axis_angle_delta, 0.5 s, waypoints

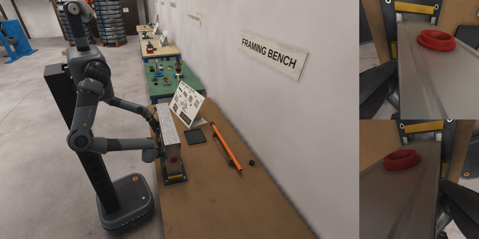R 362 -288 152, 84 53 5, -1 11 -99, 12, tips 18 27 108, 26 66 109, 6 44 75, -13 40 66. L 415 -111 150, 42 -91 4, 7 8 99, 11, tips 19 -28 106, 26 -67 109, 6 -44 75, -13 -40 67. Base. Camera 19 -1107 984, 38 73 -57, 88 -48 -3

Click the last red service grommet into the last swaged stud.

right position: 0.5 2.1 0.2; rotation: 0.55 -0.27 0.79 0.5; gripper: 1.4; thumb: -0.4 -0.2 0.1; index: 0.0 -0.1 0.0; middle: 0.0 0.0 0.1; ring: 0.0 0.0 0.1
left position: -0.6 -1.8 0.5; rotation: -0.79 -0.48 -0.37 0.5; gripper: 1.8; thumb: -0.6 0.8 0.1; index: 0.0 0.3 -0.1; middle: 0.0 0.0 0.0; ring: 0.0 0.0 0.0
base: 0.0 0.0 0.1
